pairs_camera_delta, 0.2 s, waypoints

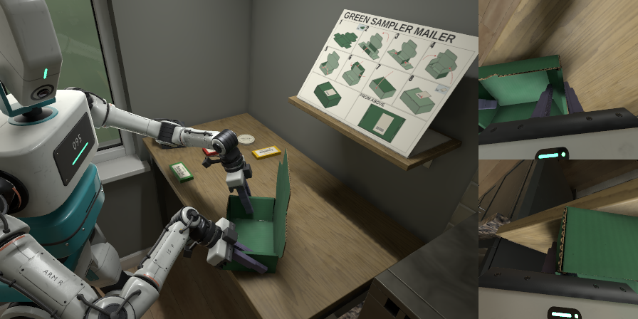R 63 300 899, 78 55 31, 7 -56 82, 9. L 35 156 1072, 30 80 52, 7 -56 83, 29. Base. Camera 775, 2 -83 -56

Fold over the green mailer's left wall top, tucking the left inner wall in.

R: position x=+1 y=-2 z=+0 rotation rx=+0.3 ry=+0.6 rz=-0.8 grip=-4 | L: position x=+0 y=+7 z=+14 rotation rx=-2.1 ry=+0.0 rz=+0.8 grip=-14 | base forward=+0 left=+0 turn_left=+0.0
